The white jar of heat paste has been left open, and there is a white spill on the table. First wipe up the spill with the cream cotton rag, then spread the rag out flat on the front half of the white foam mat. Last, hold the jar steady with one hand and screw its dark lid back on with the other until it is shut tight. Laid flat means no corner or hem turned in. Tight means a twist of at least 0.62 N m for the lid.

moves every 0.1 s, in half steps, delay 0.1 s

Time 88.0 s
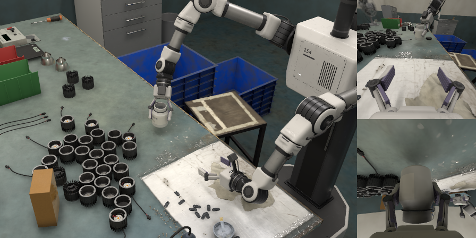C536 R493743577496575434600500495066e532636638 L539742512440518578579500561096e615671497

R573500397497472500500
R573498394498472501500
R573498394500472500500
R573500397499472498500
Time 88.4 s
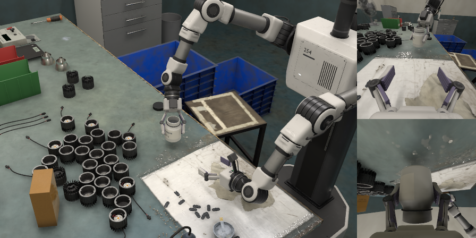C536 R507744555510575435599500515066e537635615 L539742512440518578579500561096e615671497

R569504405497476500500
R561508418497480500500
R546514438497488500500
R536520455499494498500
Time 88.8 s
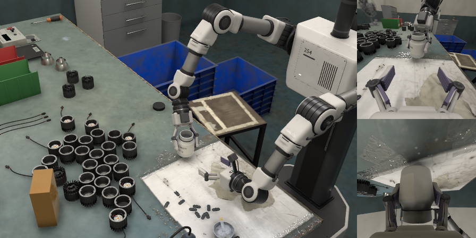C536 R519747537519575436596500529066e544639598 L539742512440518578579500561096e614671497

R522520473
R515518486
R506510495498500501500
R504504499
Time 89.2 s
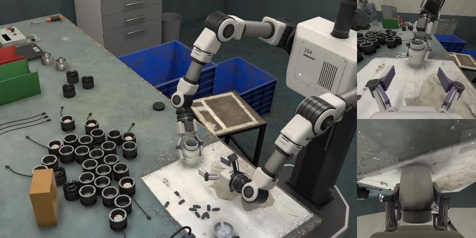C536 R522751533520574436596500530066e546643593 L539742512440518578579500561096e615671497

hold
hold
hold
hold
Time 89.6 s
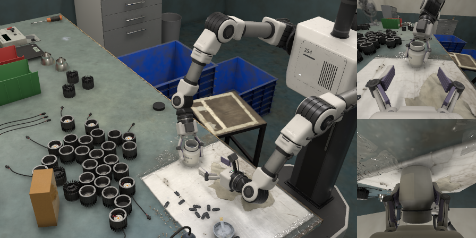C536 R522751533520574436596500530066e545643593 L539742512440518578579500561096e615671497

R502496503
hold
hold
R503496500
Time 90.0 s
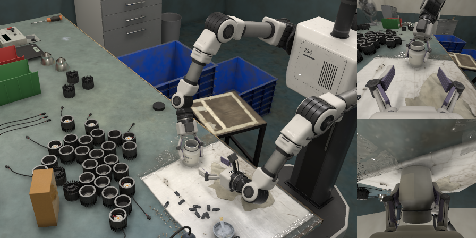C536 R522751533520574436596500530066e545643593 L539742512440518578579500561096e615671497

R502494503
hold
hold
R503496500
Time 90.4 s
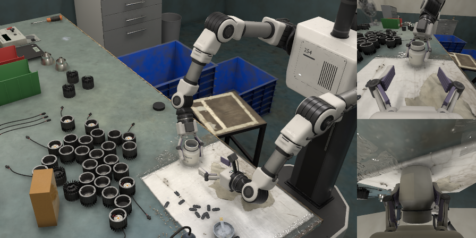C536 R522751534520574436596500530066e545643593 L539742512440518578579500561096e615671497

hold
hold
hold
R503498500500500500529
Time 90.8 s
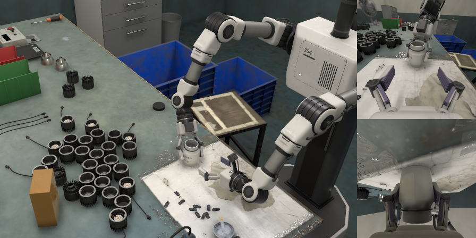C536 R522751534520574436596500530066e545643593 L539742512440518578579500561096e614671497

hold
hold
R503500500
hold
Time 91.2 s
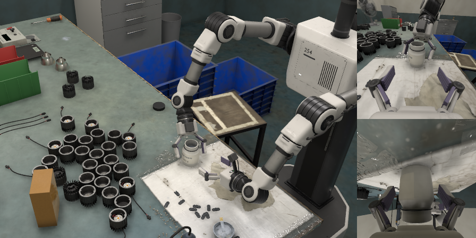C536 R522751533520574436596500530096e545643593 L539742512440518578579500561096e615671497

hold
R500490507
R497476520
R492460536501498502500 L502498503
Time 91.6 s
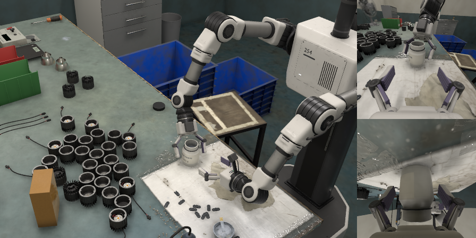C536 R522750535520574436596500530096e545642595 L539742512440518578579500561096e615671497

R484444555504496502500 L499500506
R477438573509490506500 L491504517
R472446589518478511500 L479510531
R467462603528466517500 L469514546
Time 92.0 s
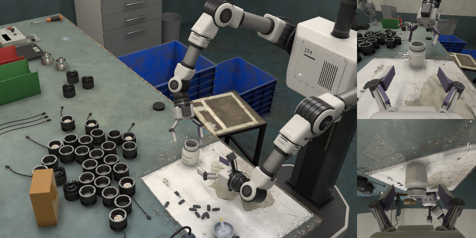C536 R516737552522581445592503540096e543630607 L536744517440518578579500561096e613673499

R460472613537456522500 L461518555
R458480617539450525500 L460518556
R458486620541446527500 L463514553
R458496620535444526497 L465508549
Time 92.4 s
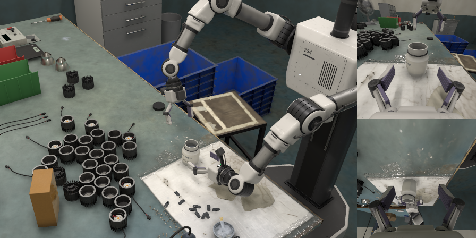C536 R509734574521593471574504567096e541624619 L528747527440518578580500561096e610680507

R458508617524440525500 L468506544
R457520615517436522496 L473506538
R459528614510434520500 L482504529
R460530613509434518497 L491500517500498500461
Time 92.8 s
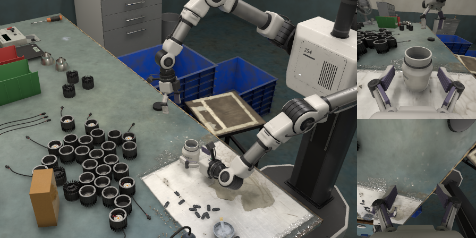C536 R500738598514598489537505593089e537626633 L521749535440518578579500561096e608684513

R460530616507432520500 L499498508
R461528610506434518497 L501496502501500502460
R463528606506436518500 L504498499501500502460
R468524590506446515500 L504498499500500500490
